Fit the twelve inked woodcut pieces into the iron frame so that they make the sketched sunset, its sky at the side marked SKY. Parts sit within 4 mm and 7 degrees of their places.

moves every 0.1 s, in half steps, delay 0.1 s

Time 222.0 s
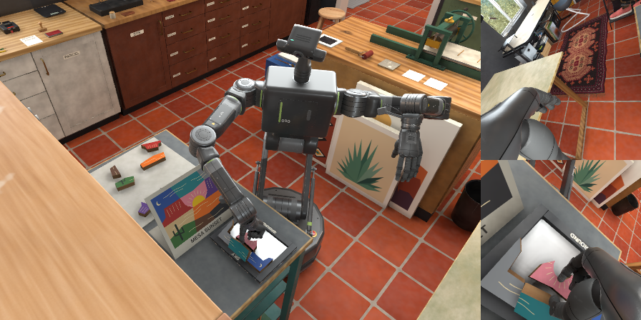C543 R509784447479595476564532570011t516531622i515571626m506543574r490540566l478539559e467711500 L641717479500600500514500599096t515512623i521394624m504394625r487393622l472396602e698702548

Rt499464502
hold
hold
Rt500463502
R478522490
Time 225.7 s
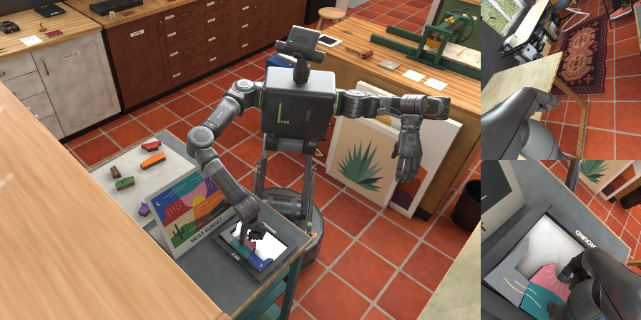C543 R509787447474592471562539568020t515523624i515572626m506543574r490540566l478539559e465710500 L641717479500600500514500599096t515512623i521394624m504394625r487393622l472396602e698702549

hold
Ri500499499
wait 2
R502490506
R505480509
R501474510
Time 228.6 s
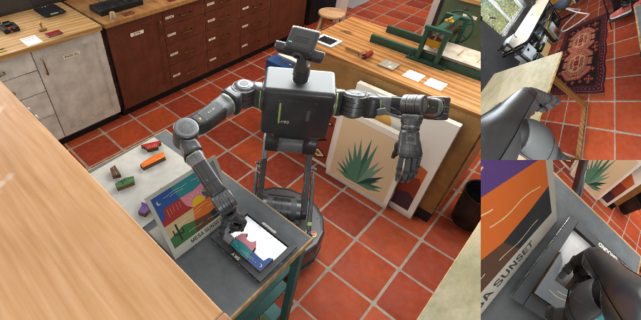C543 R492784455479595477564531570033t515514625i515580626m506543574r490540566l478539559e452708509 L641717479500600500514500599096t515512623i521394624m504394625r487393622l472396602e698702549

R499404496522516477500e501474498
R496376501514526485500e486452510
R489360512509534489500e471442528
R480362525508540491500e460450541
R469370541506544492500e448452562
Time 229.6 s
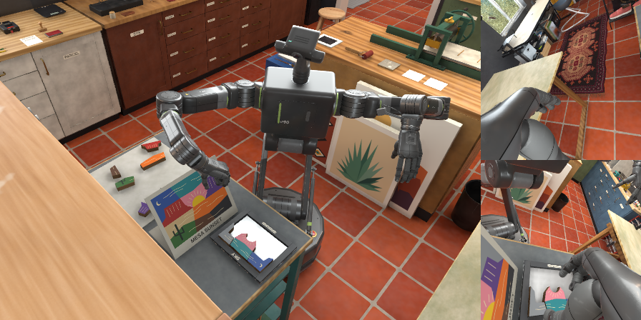C543 R478728474498600499598502520036t515512624i515581626m506543574r490540566l478539559e431691540 L641717479500600500514500599096t515512623i521394624m504394625r487393622l472396602e698702549

R421468612501542496500
R419482612501540498500
R417494613502540499500
R417504613502538499500
R419514612502536499500
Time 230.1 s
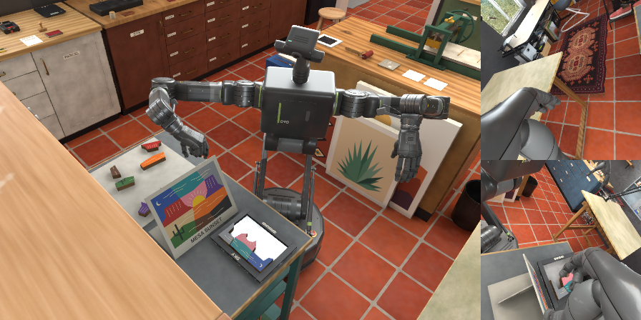C543 R457722502500600499598500482036t515512624i515581626m506543574r490540566l478539559e424701578 L640717479500600500514500599096t515512623i521394624m504394625r487393622l472396602e698702549

R422524607502536501500e526554622
R422534607502536501500e537556614
R423542605502534499500e545554606
R424548602502534499500e550546598
R426556602502534501500e557542591
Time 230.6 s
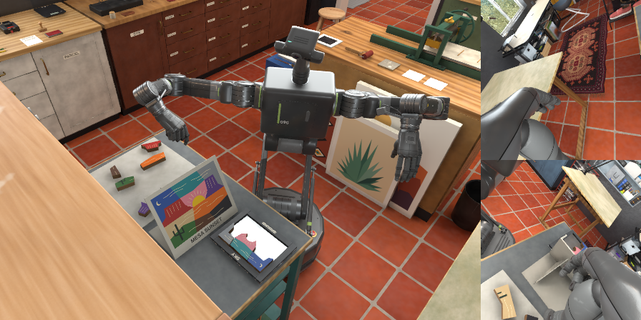C543 R437731531501600499588499452036t515512624i515581626m506543574r490540566l478539559e434715608 L640717479500600500514500599096t515512623i521394624m504394625r487393622l472396602e698703549

R428562599502534501500e560520588
R429566597500532500500e559508578
R432570592501532502500
R434574591501532502500
R434578591502530501500
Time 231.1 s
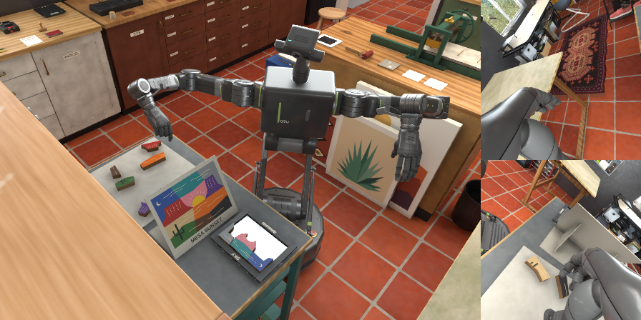C543 R418748556500600499569499428036t515512624i515581626m506543574r490540566l478539559e448719627 L641717479500600500514500599096t515512623i521394624m504394625r487393622l472396602e698702549

R435580589502530501500
R436584586501530502500
R440584583501530502500
R445578575500526500500e513528500
R453570565500522500500
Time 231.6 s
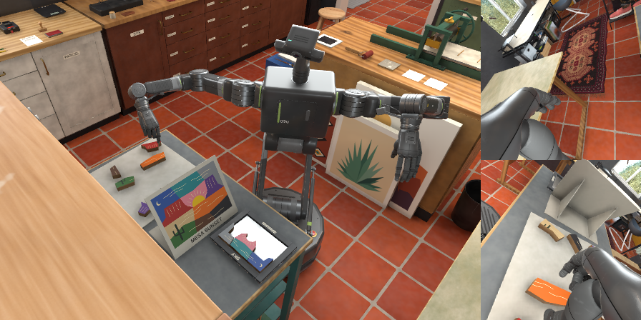C543 R401770579500600499547499412036t515512624i515581626m506543574r490540566l478539559e454725631 L640717479500600500514500599096t515512623i521394624m504394625r487393622l472396602e698702549

R464554546502516501500
R476536530502512501500
R488518514
R495506506501502502500
R499498498
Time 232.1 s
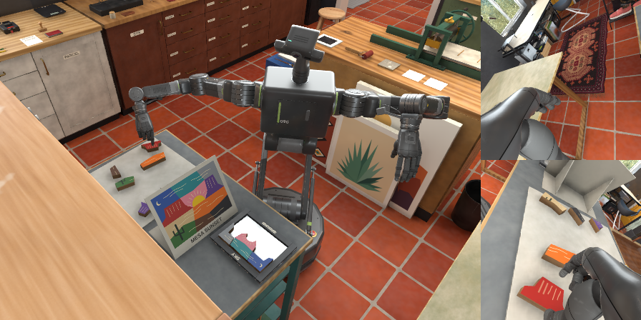C543 R394781589501600500537499407036t515512624i515581626m506543574r490540566l478539559e454728629 L640717479500600500514500599096t515512623i521394624m504394625r487393622l472396602e698702549

hold
hold
hold
R501496496
R503496495
hold
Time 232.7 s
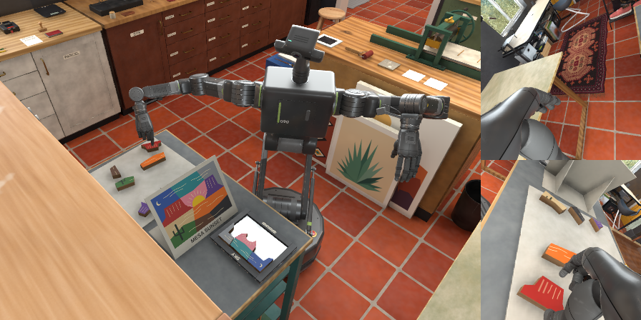C543 R394781589500600500537500407036t515512624i515581626m506543574r490540566l478539559e454728630 L640717479500600500514500599096t515512623i521394624m504394625r487393622l472396602e698702549

R501498498
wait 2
R501512496
R501526496
R501534496
R501534498
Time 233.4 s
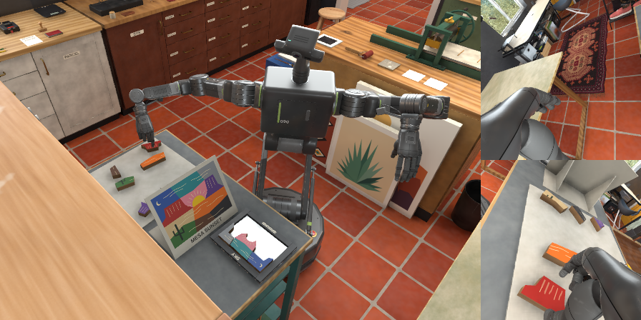C543 R394784588500600500537500407036t515512624i515581626m506543574r490540566l478539559e454729629 L640717479500600500514500599096t515512623i521394624m504394625r487393622l472396602e698702549

R502526499
R502516499
R500508500
R499502498
hold
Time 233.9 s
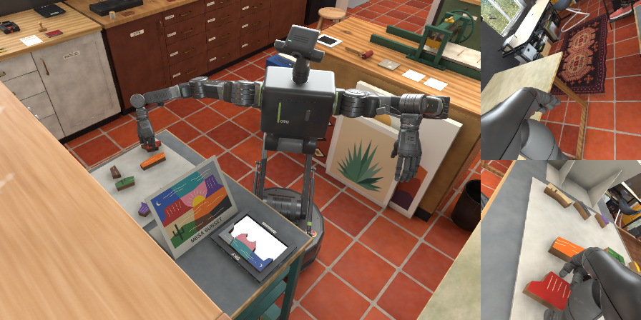C543 R394790588500600500537500407036t515512624i515581626m506543574r490540566l478539559e454731628 L640717479500600500514500599096t515512623i521394624m504394625r487393622l472396602e698702549

hold
Rt500504500i500497500
Rt500509500i500492500
R502498499t500512500i500488500
Rt500504500i500497500
Rt500507499i500494499m500500498r500500498l501500499
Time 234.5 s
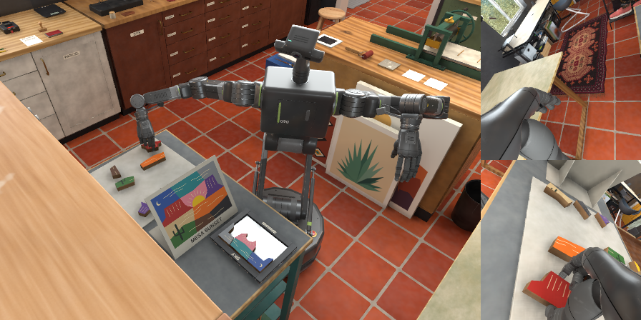C543 R394790588500600500537500407026t515519625i515575626m506543574r490540566l478539559e454731628 L640717479500600500514500599096t515512623i521394624m504394625r487393622l472396602e698702549

Rt501512498i501488497m500500497r500500497l501500497
Rt501513497i501487497m500500497
Rt501515497i502484497m500500497r500500497l501500497
Ri502485497m500500497r500500497l501501498
Rm500500497l501501498
Rm500500497r500500497l500500498
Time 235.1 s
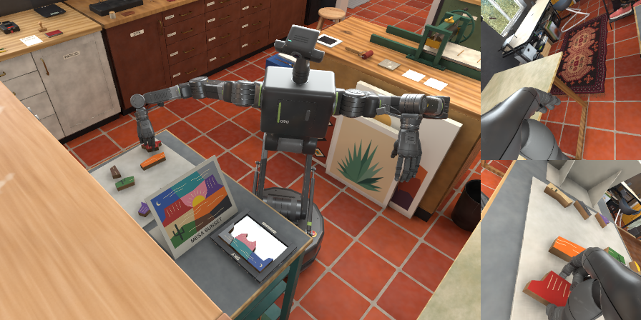C543 R394790588500600500537500407025t515519624i515574625m506543568r490540561l480540555e454731628 L640717479500600500514500599096t515512623i521394624m504394625r487393622l472396602e698702549

hold
R501494498m500500497r500501497l500500498
R501478498
R503458495m500500497l500501498
R509436481500502500500m500501498r499501498
R519420459500506500500
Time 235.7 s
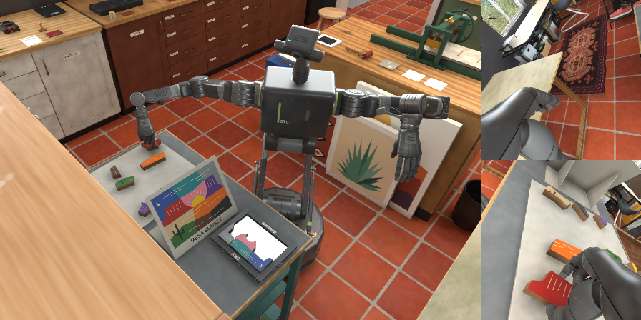C543 R394782587500600500537500407025t515519624i515574625m506544564r490541557l479540552e454729630 L640717479500600500514500599096t515512623i521394624m504394625r487393622l472396602e698702549

R530410432500510500500
R541410414500512500500m500501499r500502499l500501500
R546412403500514500500
R547414400499516498500
R548416398499516498500e486484494
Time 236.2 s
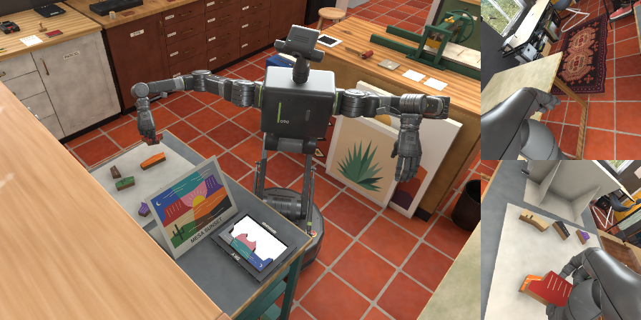C543 R403762568500600500527500404025t515519624i515574625m506545563r490543556l478541551e455722633 L640717479500600500514500599096t515512623i521394624m504394625r487393622l472396602e698702549

R551418399499516498500e480484489
R553422398500518500500e472478483
R554424396500518500500e465474475
R557428393498518499500
R559434392498520499500
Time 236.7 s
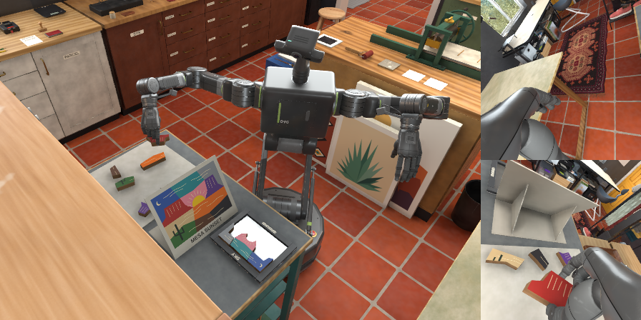C543 R417741542500600501513501401025t515519624i515574625m506545563r490543556l478541551e447716627 L640717479500600500514500599096t515512623i521394624m504394625r487393622l472396602e698702549

R561438390499522498500
R563442389500522500500e441464430
R566448388500522500500e438468414
R570456387500522500500e439470403
R574464386498524499500e444468385
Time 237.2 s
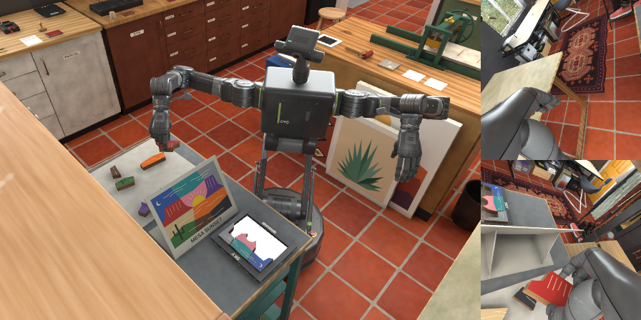C543 R436726511500600501492501400025t515519624i515574625m506545563r490543556l478541551e432707607 L640717479500600500514500599096t515512623i521394624m504394625r487393622l472396602e698702549

R576472385498526499500e450472371
R578482386500528500500
R583490389500530500500
R595498400500530500500
R606504416498530501500
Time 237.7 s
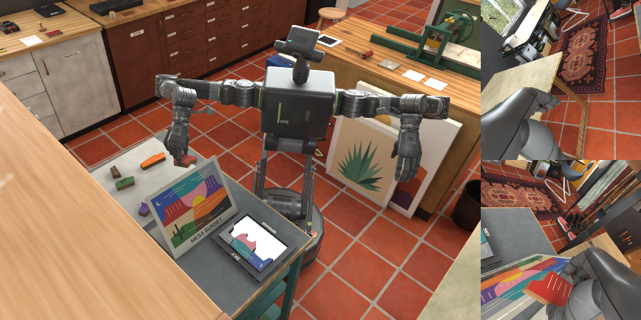C543 R455722486500600500470500405025t515519624i515574625m506545563r490543556l478541551e424699569 L640717479500600500514500599096t515512623i521394624m504394625r487393622l472396602e698702549

R608508436498528501500
R597508456500526500500
R577508472500520500500
R554506484499514498500e525486436
R527502494
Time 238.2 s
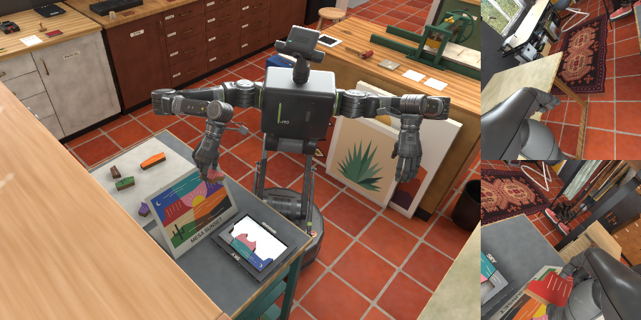C543 R479724473500600500450500413025t515519624i516574625m506545563r490543556l478541551e430695540 L641717479500600500514500599096t515512623i521394624m504394625r487393622l472396602e698702549

hold
R499498502500500500500
hold
R502500499
R512504492500506500500
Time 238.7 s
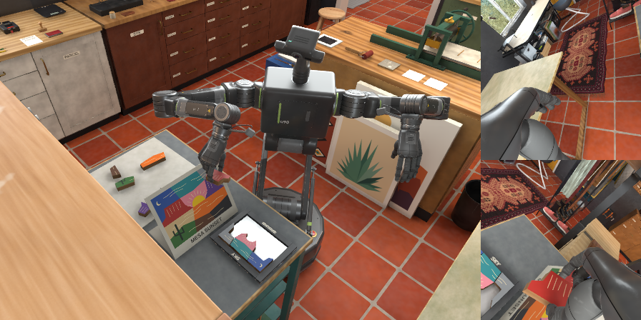C543 R481724473500600500449500414025t515519624i516574625m506545563r490543556l478541551e431695539 L641717479500600500514500599096t515512623i521394624m504394625r487393622l472396602e698702549

R526510482500514500500
R546518467500524500500
R565526453500530500500e556474410
R584538441500536500500e585448395
R597546433500542500500e607430392
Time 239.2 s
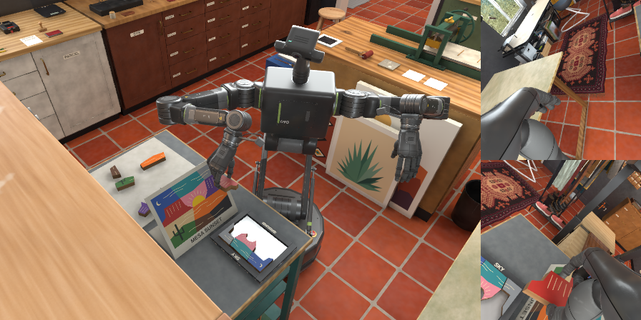C543 R492729465500600500434500425025t515519624i516574625m506545563r490543556l478541551e443689520 L641717479500600500514500599096t515512623i521394624m504394625r487393622l472396602e698702549

R599560432500540500500e618438401
R595570434498534501500e619472412
R586582440498522501500
R576596448500512500500
R564608456499498498500
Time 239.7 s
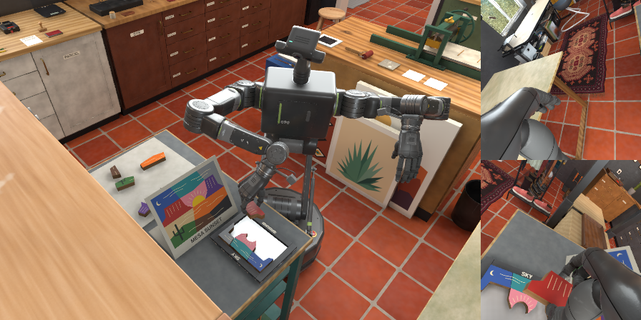C543 R517747448499600500415500447025t515519624i516574625m506545563r490543556l478541551e473687498 L641718479500600500514500599096t515512623i521394624m504394625r487393622l472396602e698703549

R550618466499486498500e551564470
R533614479499476498500e530564482
R519600488498472499500e508564493
R507578496498474499500
R502552499499480498500t502515497
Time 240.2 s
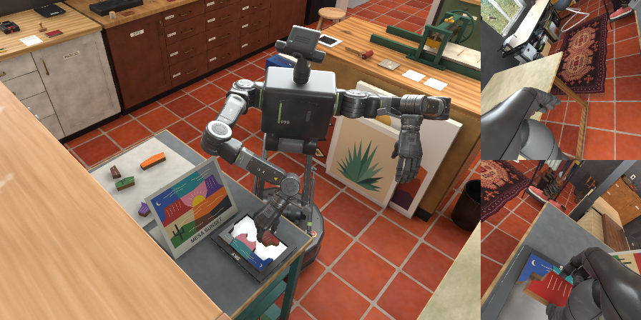C543 R528777441499600500426500433025t515519624i516574625m506545563r490543556l478541551e481703493 L641717479500600500514499599096t515512623i521394624m504394625r487393622l472396602e698702549

R499524502499488498500
R499508502
hold
R499498502
hold
